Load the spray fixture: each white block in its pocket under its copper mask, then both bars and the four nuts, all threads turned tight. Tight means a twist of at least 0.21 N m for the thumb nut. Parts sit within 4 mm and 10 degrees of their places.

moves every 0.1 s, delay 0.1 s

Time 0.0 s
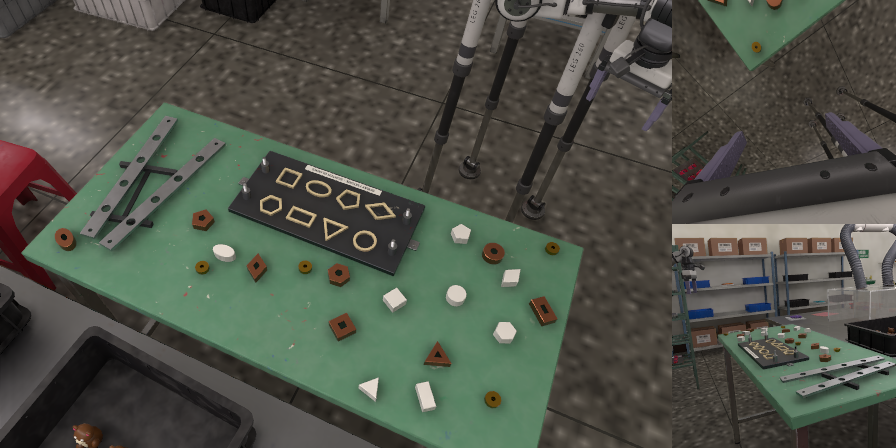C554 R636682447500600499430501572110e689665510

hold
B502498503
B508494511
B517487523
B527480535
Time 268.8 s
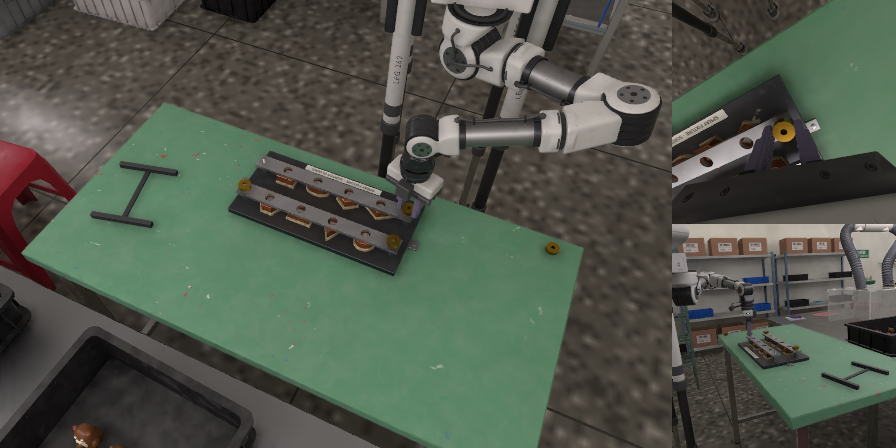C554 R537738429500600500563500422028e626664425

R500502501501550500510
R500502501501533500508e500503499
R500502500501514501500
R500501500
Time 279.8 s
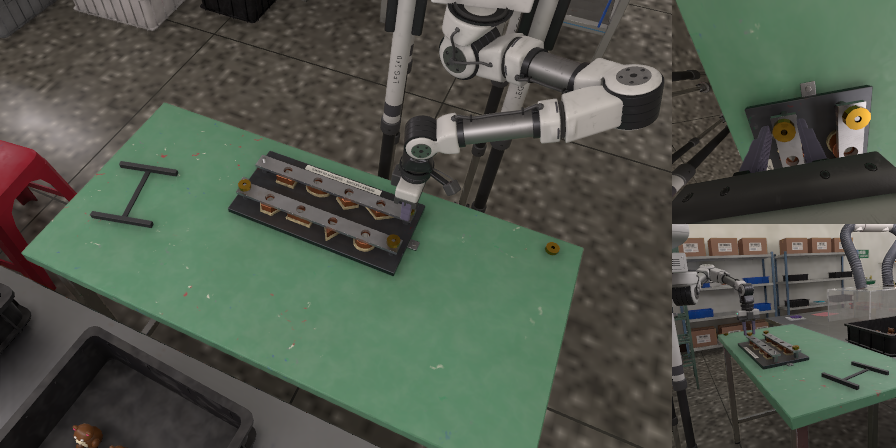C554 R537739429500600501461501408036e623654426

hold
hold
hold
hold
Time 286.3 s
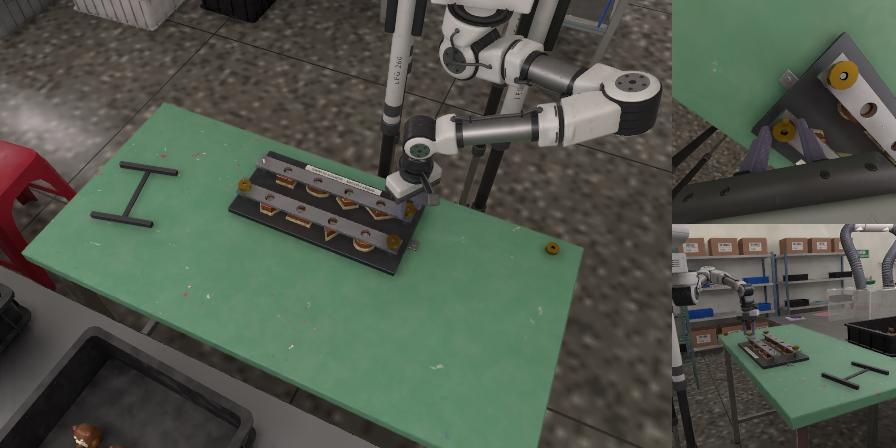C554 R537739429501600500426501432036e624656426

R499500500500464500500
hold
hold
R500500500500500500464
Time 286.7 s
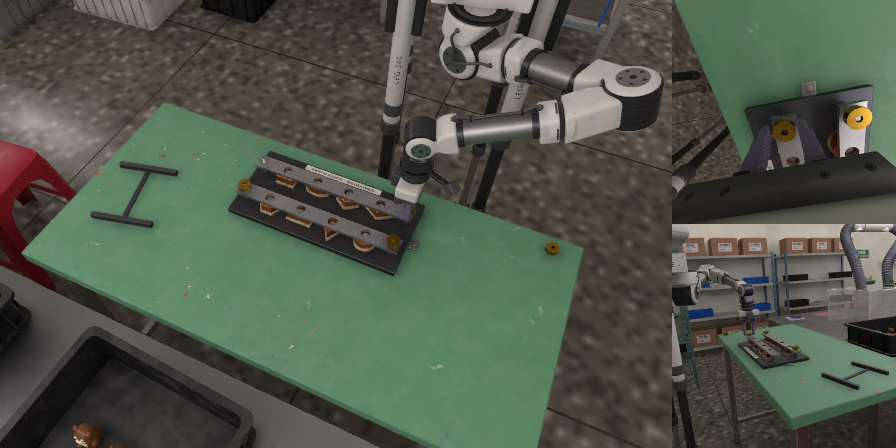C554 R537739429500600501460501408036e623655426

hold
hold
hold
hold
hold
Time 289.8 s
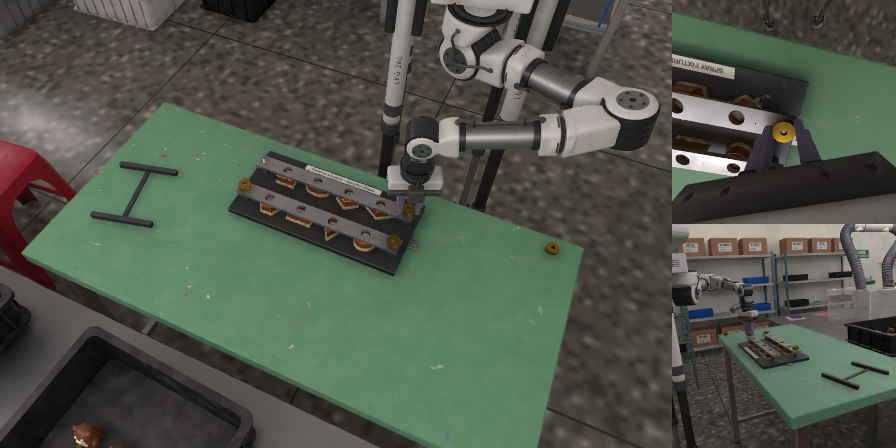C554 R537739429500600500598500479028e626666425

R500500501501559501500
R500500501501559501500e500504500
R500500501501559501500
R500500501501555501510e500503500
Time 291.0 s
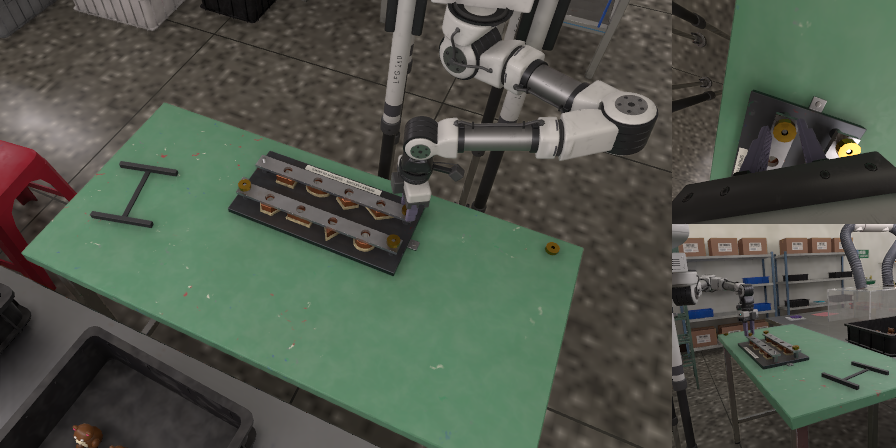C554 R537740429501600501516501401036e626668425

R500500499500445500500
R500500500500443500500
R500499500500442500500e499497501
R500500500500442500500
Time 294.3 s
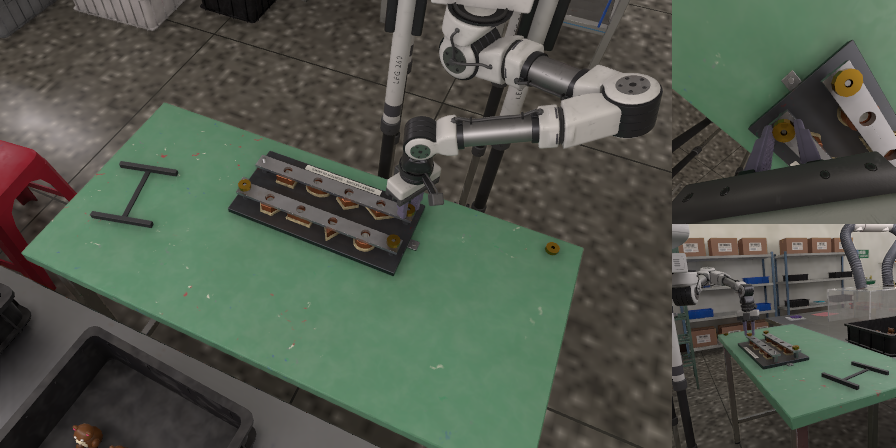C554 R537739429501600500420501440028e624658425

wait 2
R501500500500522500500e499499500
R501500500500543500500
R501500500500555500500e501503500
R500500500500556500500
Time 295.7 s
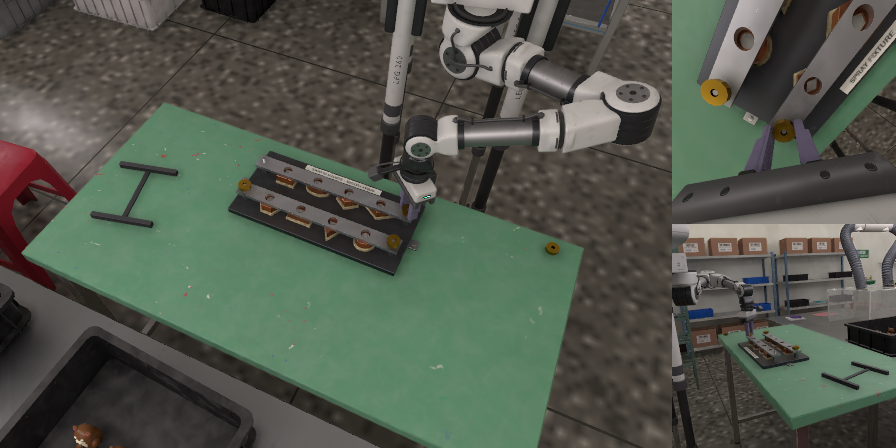C554 R537740429500600499483501599028e625663425

R500500500500556500500e503501501
R500500500500556501500
R500500501501556501500
R500500501501557501500e502504501
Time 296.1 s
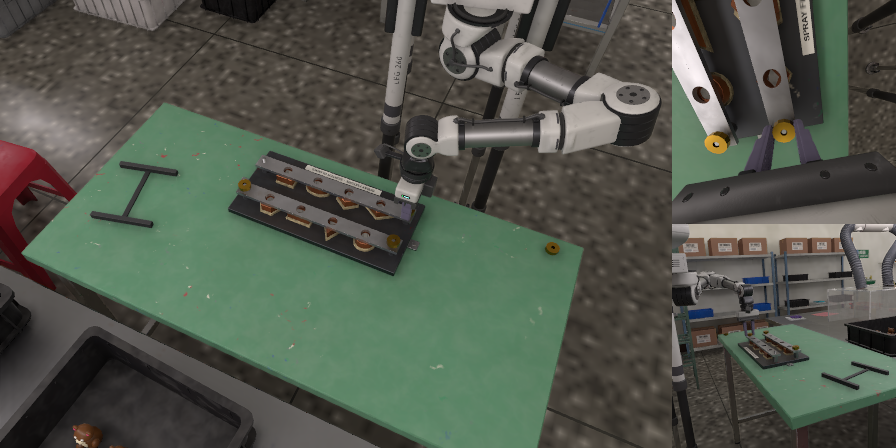C554 R537740429500600499549501587028e626663425

R500500501500557500500
R500500501500556500500
R500500501500556501500e501503501
R500500501501556501500
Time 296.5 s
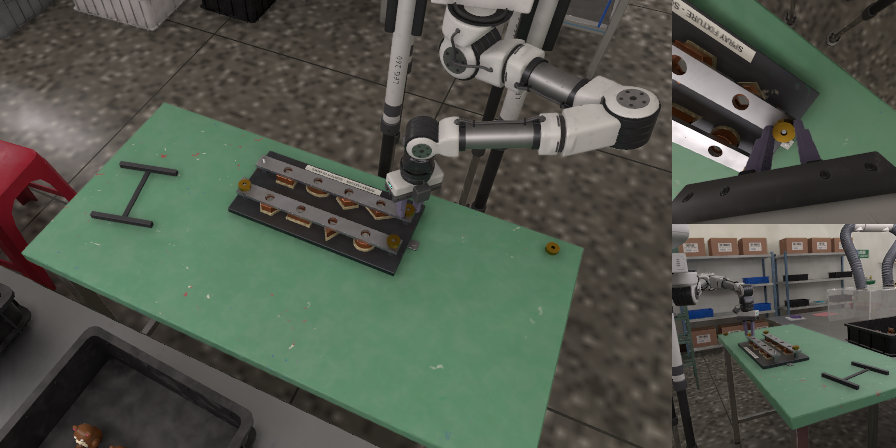C554 R537740429500600500596500527028e626665425

R500500501501556501500
R500500501501554501500e500505500
R500500501500545501500
R500500501501535501500
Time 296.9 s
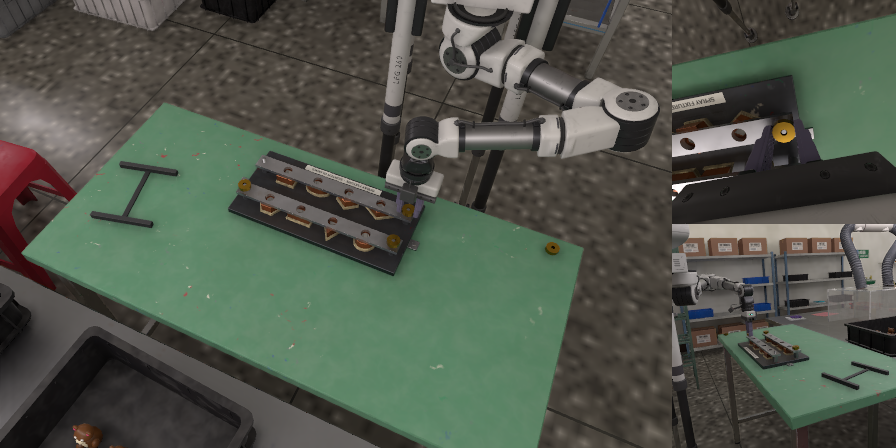C554 R537740429500600500585500447028e626667425

R500500501501525501500
R500500501501520500500
R500500501501515500500e501499500
R500500501501512500500
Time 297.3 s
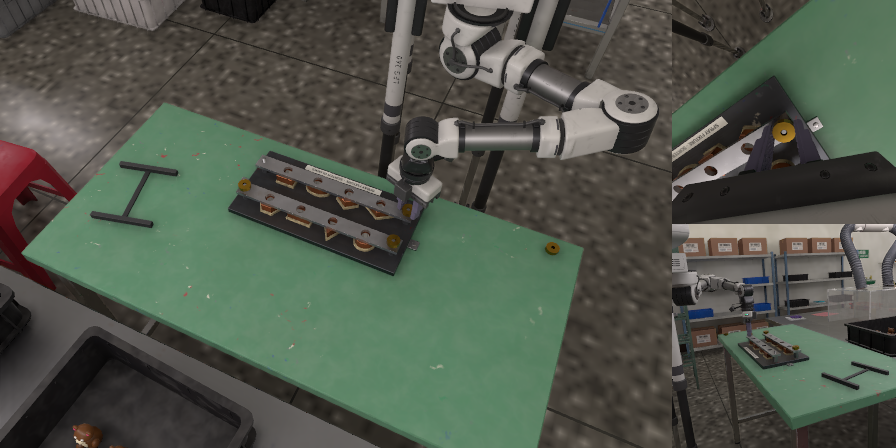C554 R537740429500600500567500426028e626668425

hold
hold
hold
R500500501500501501511
hold
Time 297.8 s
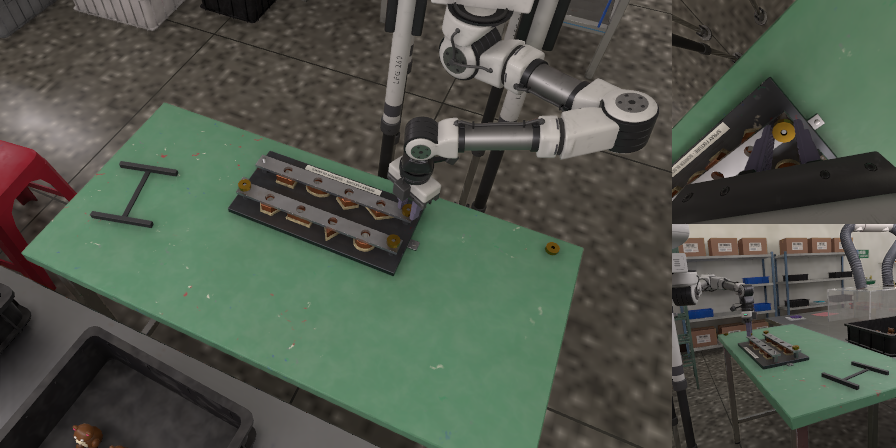C554 R537740429500600500562500421028e626667425

R500500501501501500500
hold
hold
hold
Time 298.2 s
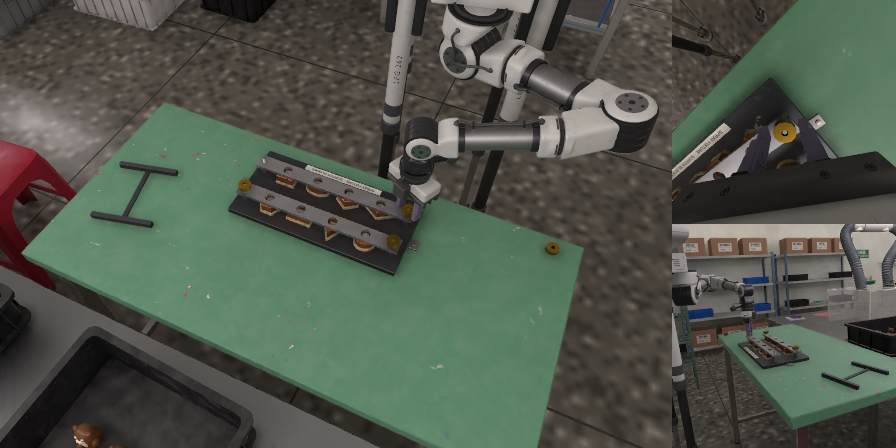C554 R537740429500600501561501421039e626667425

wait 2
R504488499500498500504
R509477497500495500500
R520476493499489500500
R531483490499483500500e530489533
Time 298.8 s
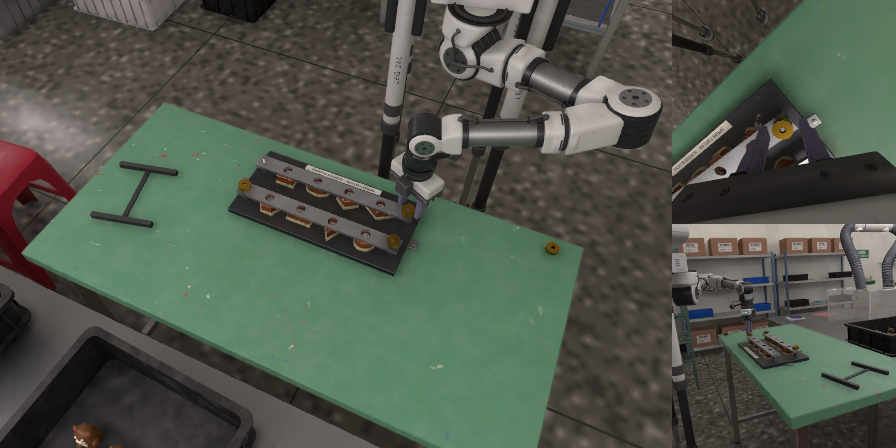C554 R539734428500600501565501424043e631664430

R539489488500480500500e535491541
R541493489500480500500e533495543
R542496491500480500500e530499544
R542497493500479500500e527500545
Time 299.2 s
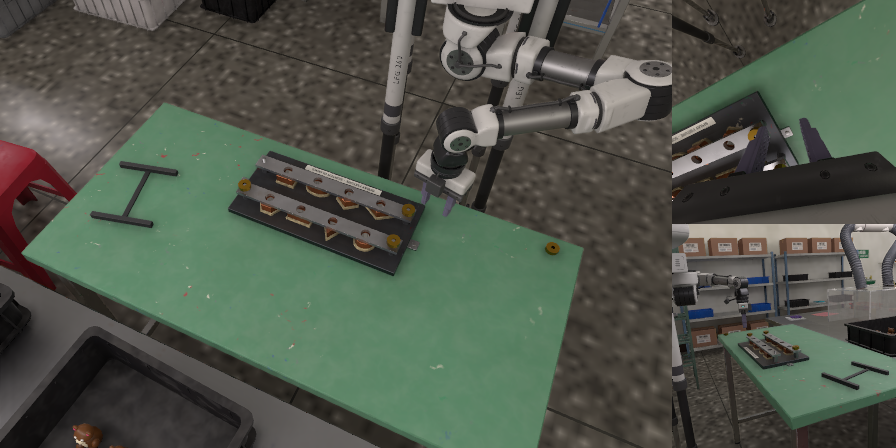C554 R553730424499600500581501441043e641662442

R542498494500479499500e524499544
R542499494500480499500e521500544
R542499493500480499500e517500542
R542499491500479500500e513500540
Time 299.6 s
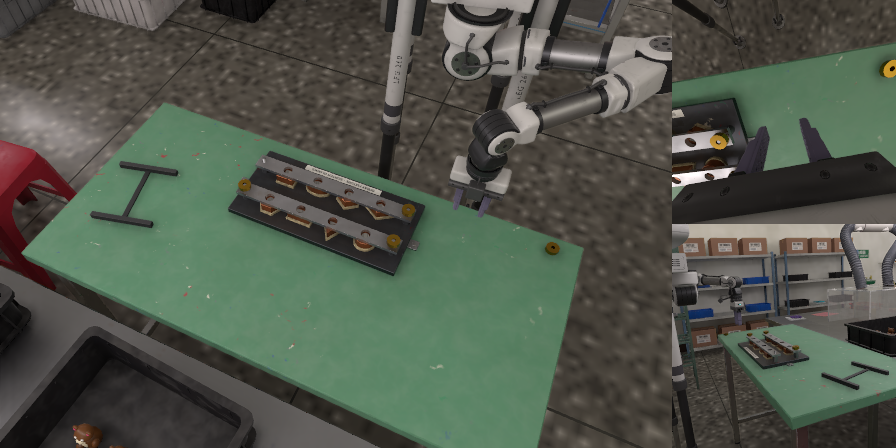C554 R572729421500600500595500470043e653662465

R542500491499479499500e510499537
R542502491499480499500e508500534
R542503491500480499500e506502529
R542504490500480500500e505501528
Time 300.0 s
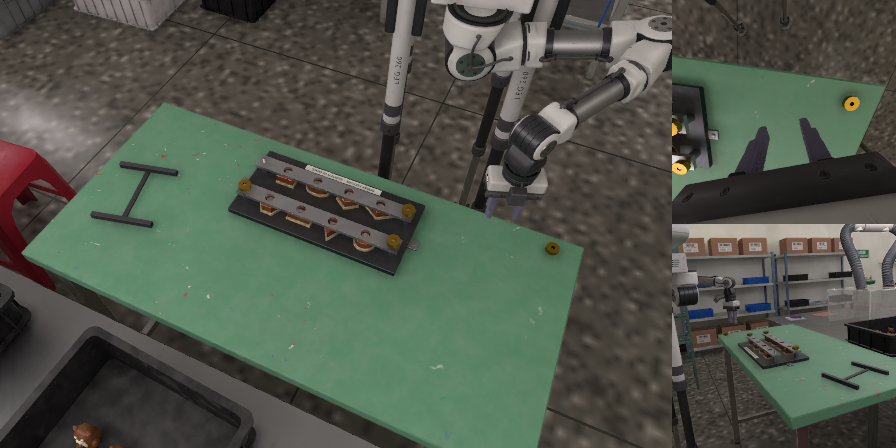C554 R589729417500600499600500499043e657663479

R541506491500480500500
R541508491500480499500
R540513491500479499500
R537517491500480499500e502507512
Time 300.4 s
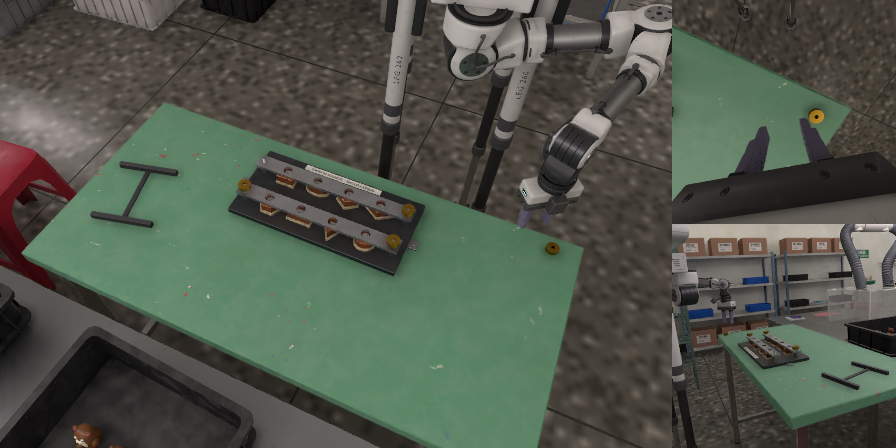C554 R604731414500600500597500524043e658664486

R531523493500482499500e502509508
R522527495500485499500e502510504
R512526497500490500500e502511502
R505520499
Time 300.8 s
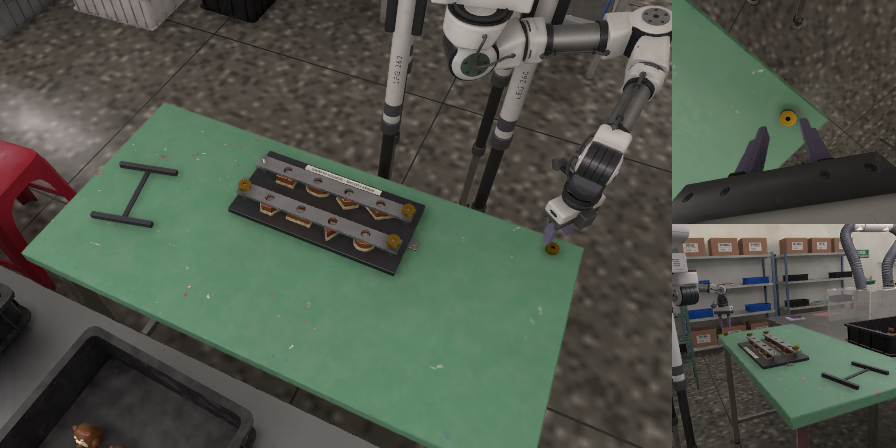C554 R618741411501600500587499549043e659669490

R501511500
hold
hold
hold
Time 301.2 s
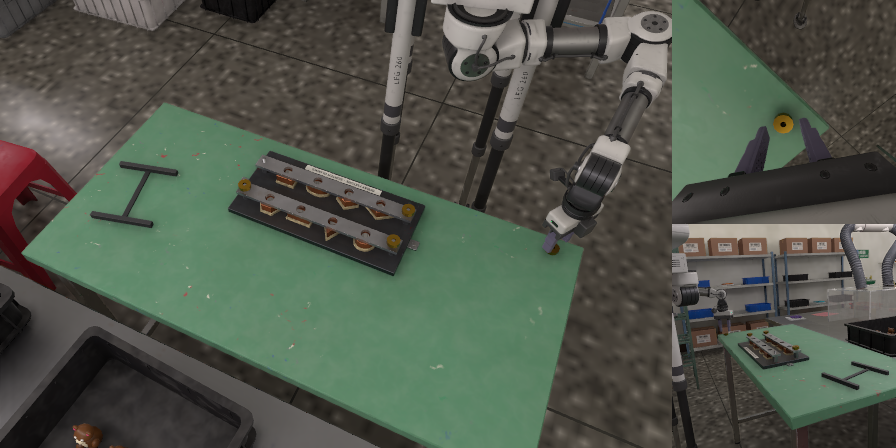C554 R618745411501600500586499551043e659671490

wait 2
R500506499
R500512499
R500515500500499500500
R500513500
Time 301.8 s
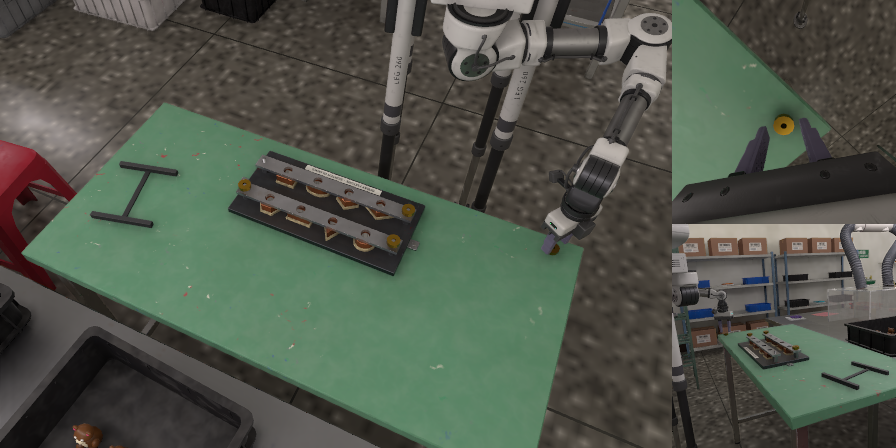C554 R618748410501600500586499551043e660673489

R500508500
hold
hold
R500500500500500500460
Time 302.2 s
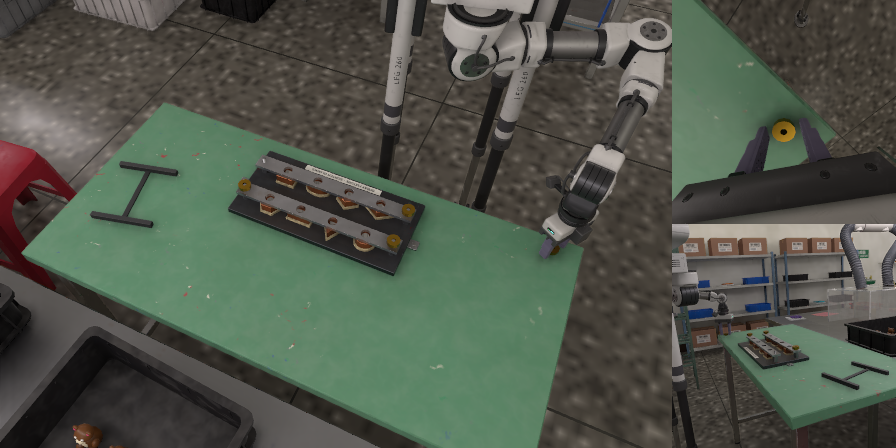C554 R618751410501600500586499552043e660674489

R500500500500500500460
R500500500500500500460
hold
R500500500500500500460
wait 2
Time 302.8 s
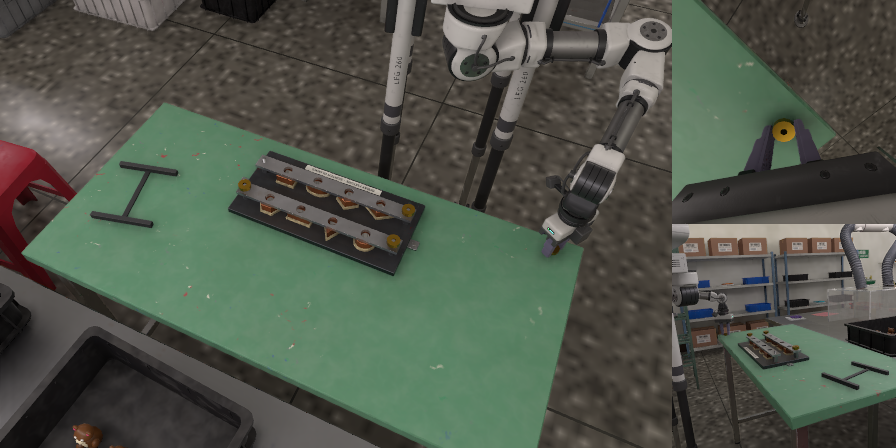C554 R618751410501600500586499552028e660674489

hold
R499487501500498500500
R496472502500495500500
R489459504500490500500e498476503
R479454507500486500500e497472501
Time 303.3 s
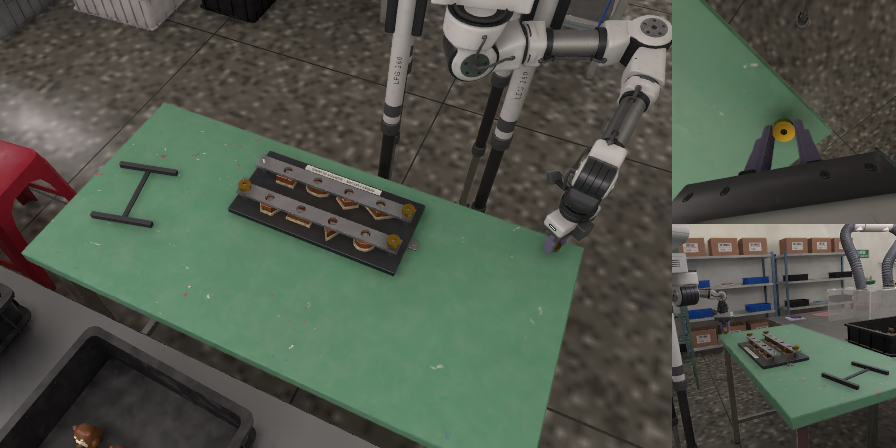C554 R617744411501600500583499555028e659669490

R467458511500484500500e496473497
R457466515500483500500e495477491
R451476517501483500500e494481482
R447484518501483500500e493482475
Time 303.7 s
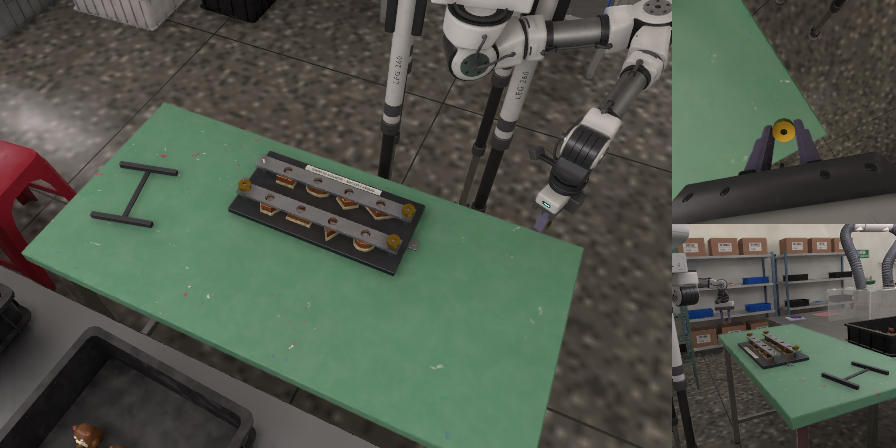C554 R603728416501600499568500573028e657659486

R445491517501483501500e491483469
R444495514500483501500e488483462
R443498507500483500500e483484450
R441500501500483500500e478488440
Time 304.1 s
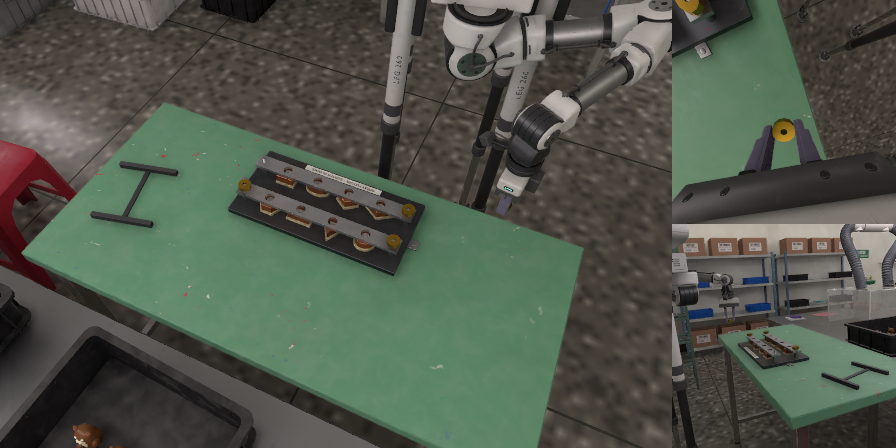C554 R581725422501600500549499587028e652652471

R441500500500482501500e476503436
R441500503500482501500e471505437
R442500509500483501500e465500441
R443500513500483500500e460504442
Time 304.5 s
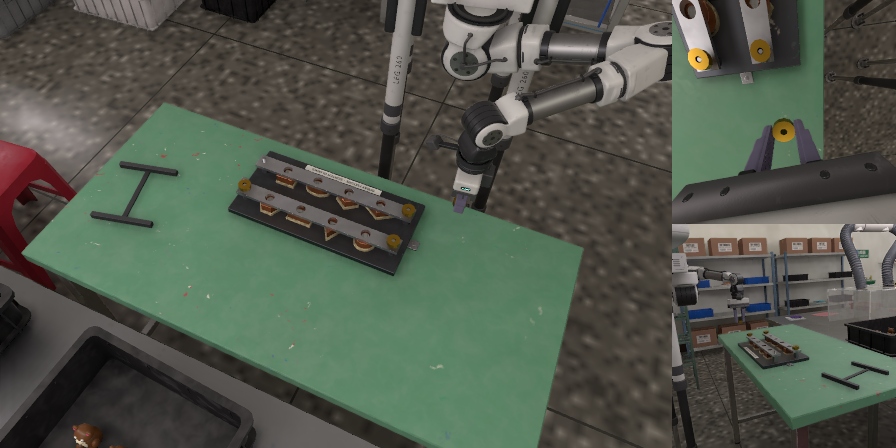C554 R557725423501600500527500596028e640651445

R444500519500482500500e457505446
R446500522500482501500e450497453
R448500527500483501500e448498457
R450500531500483501500e445505459
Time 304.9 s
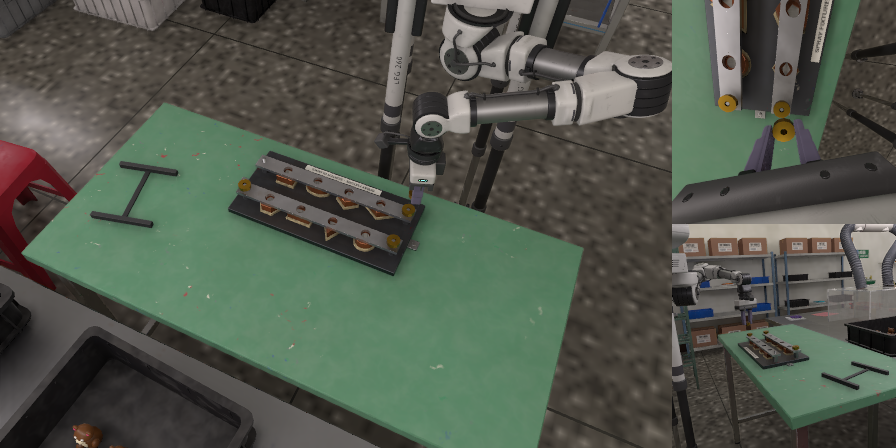C554 R534725431500600500503500600028e620651425

R454500536501483500500
R456499537501482500500
R453500533500482500500e433503473
R448500525500482500500e429508477
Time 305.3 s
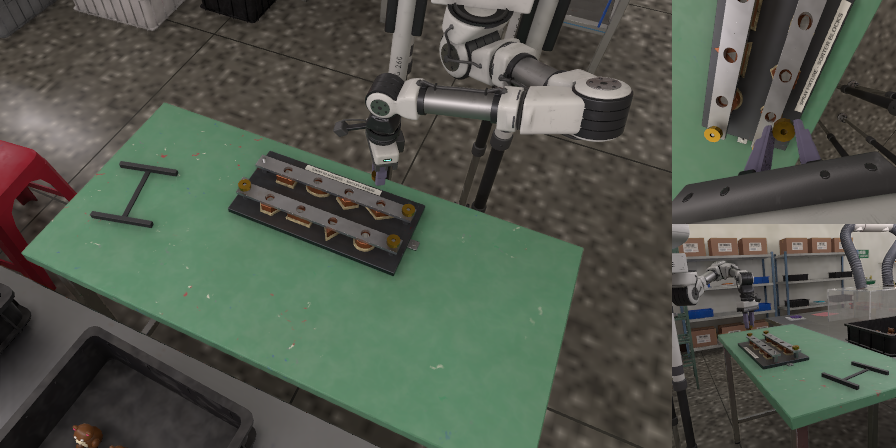C554 R515725446500600500479500598028e595651412

R445501520500483500500e428502485
R444500519500483501500e431494494
R444500520499483501500e432495500
R444501519500483501500e435497505
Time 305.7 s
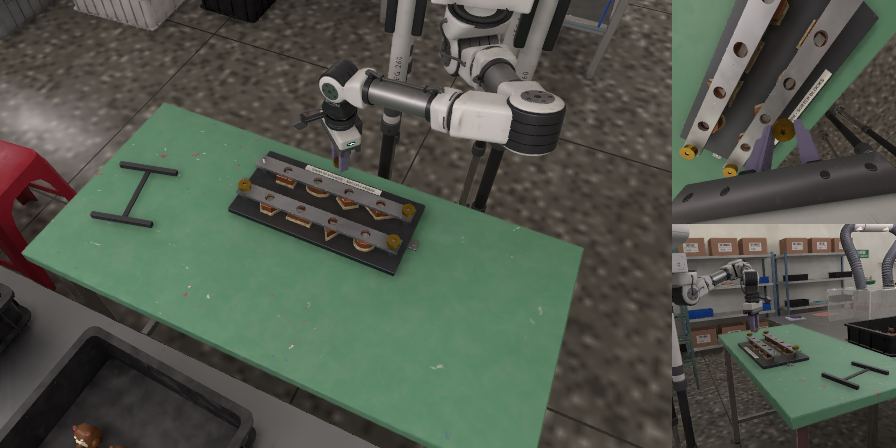C554 R493725455500600500456500590028e566651409

R444502518500483500500e438498509
R445503518500483501500e442500512
R446505519499483501500e444503515
R449508518499484501500e447506517
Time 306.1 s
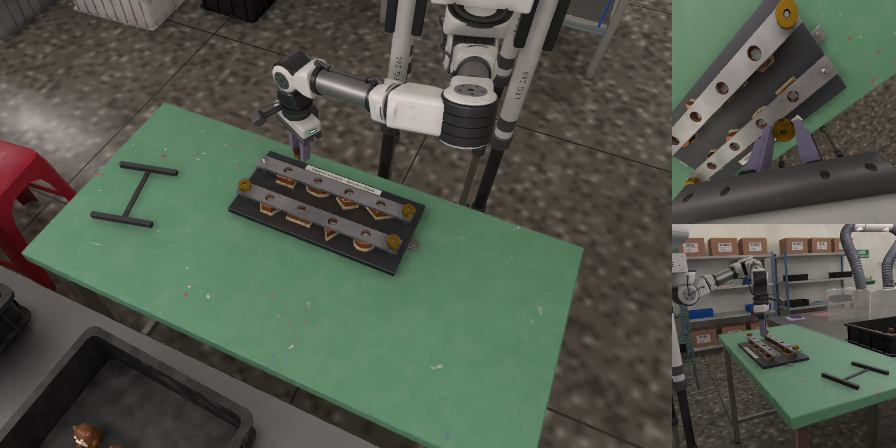C554 R470726463500600500436500577028e541651413

R456512515500487500500e457508515
R466515511500490501500
R481518506
R492516502
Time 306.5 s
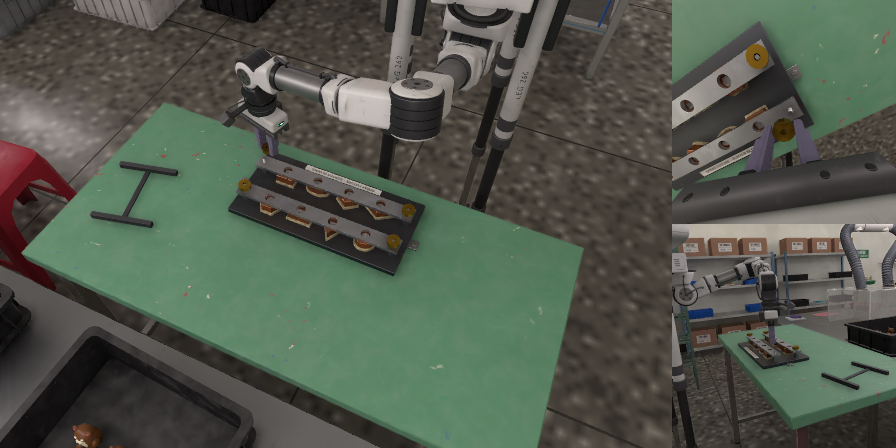C554 R454731469499600499424500565028e526655419

R499510499500500500500
R500504499
hold
hold
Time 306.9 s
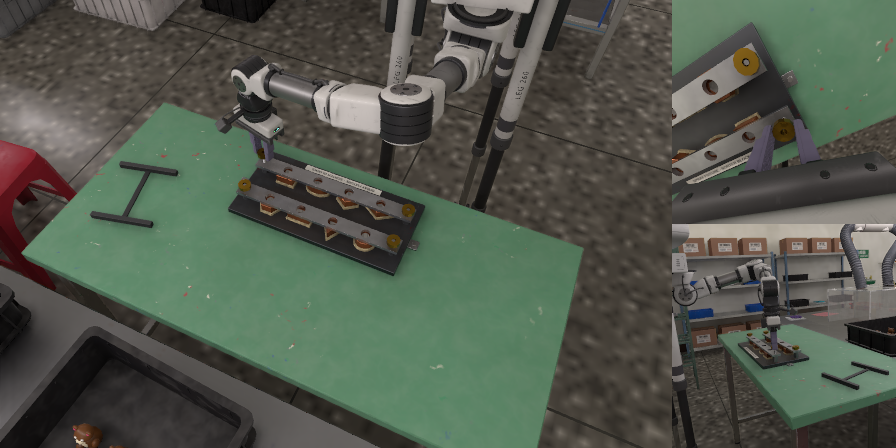C554 R453735469499600499424500565028e526656419

hold
R500501500
R500503500
R500504500
R500504500
R500504500
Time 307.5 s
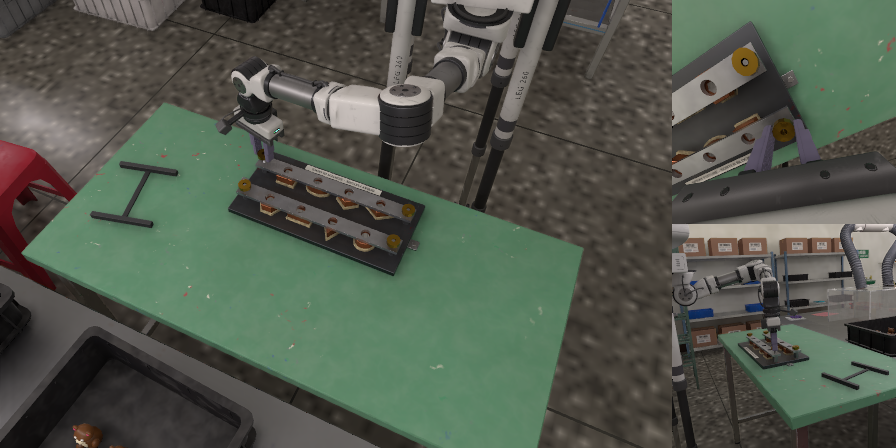C554 R453736469499600499424500565028e525657419

R500505500
R500505500
R500504500
R500503501
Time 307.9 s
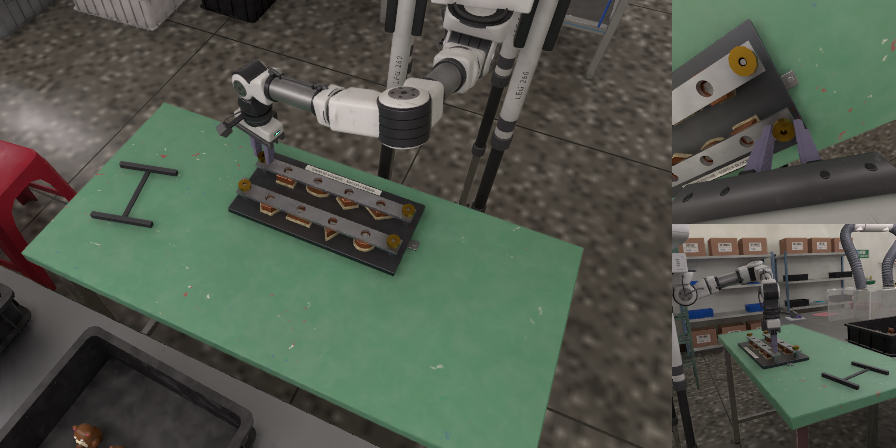C554 R453738469499600499424500565028e525658418

hold
hold
R500503500500522500500e501502499
R500503500500545501500
R500503500501558501500e503509496
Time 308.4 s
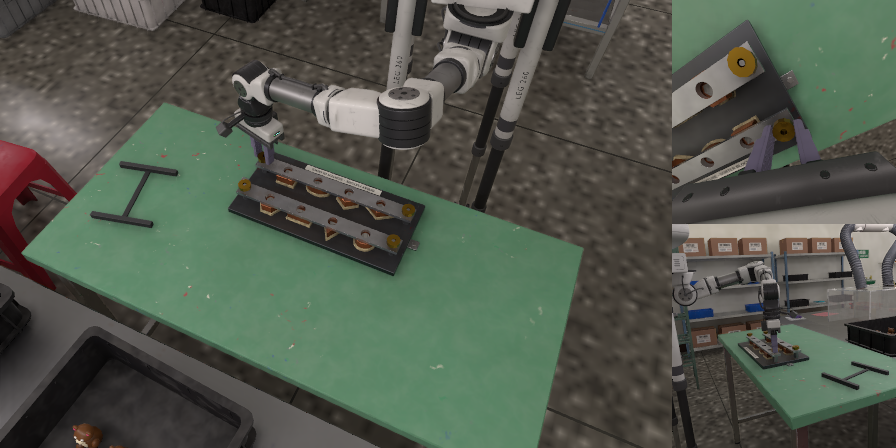C554 R453738469499600499437500578028e525659418

R500503500501559500500
R500503500501559500500e501510497
R500503500501559500500
R500503500501559500500e501511497
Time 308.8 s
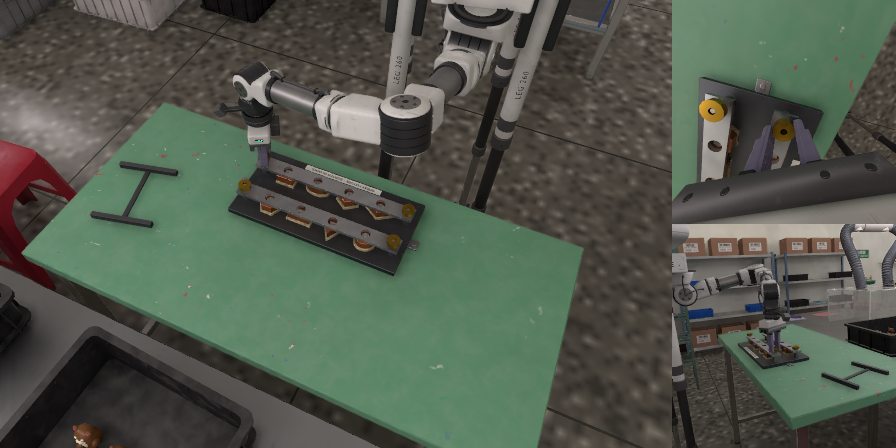C554 R453738469499600500513500599028e526663417

R500503500501559500500e500510498
R500503500502559500500
R500503500502559500500e501509498
R499503500502559500500
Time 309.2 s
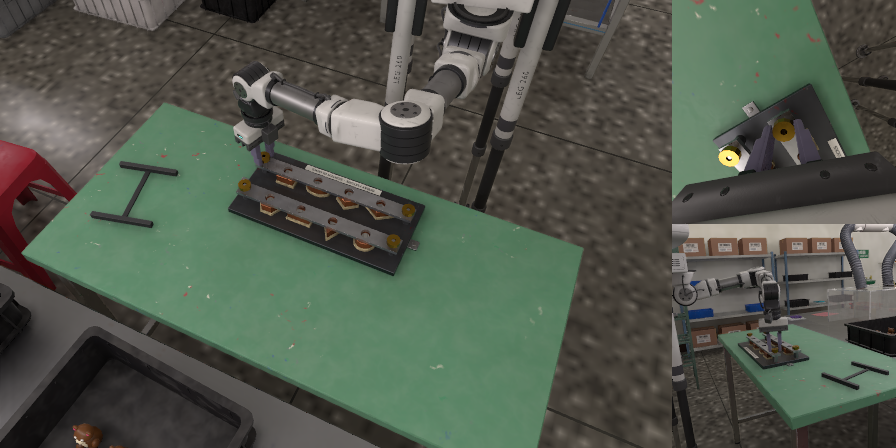C554 R453738468499600501581500558028e526666416

R499503501501559500500e498508500
R499503501501559500500
R500503501501559500500e498507500
R500503501501559500500
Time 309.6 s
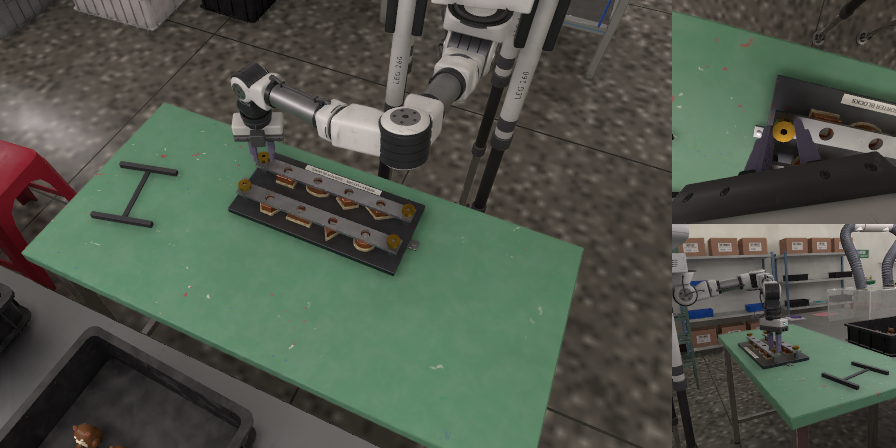C554 R453738468500600501598500481028e526669416

R500503501501559500500e499504500
R499503501501559500500
R499503501501559500500e497506501
R500503501501559500500
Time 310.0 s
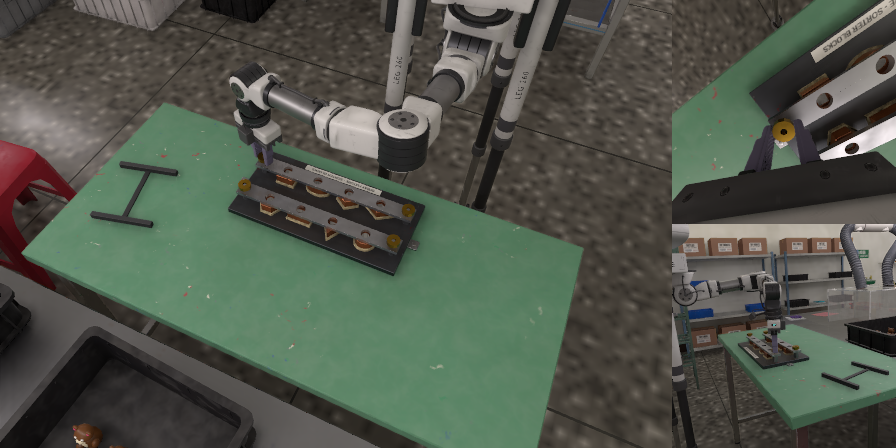C554 R453738468501600500554499416028e525671416

R500503501501559500500e499505500
R500503501501559500500
R500503501501555500510e501504499
R500503501501536500508
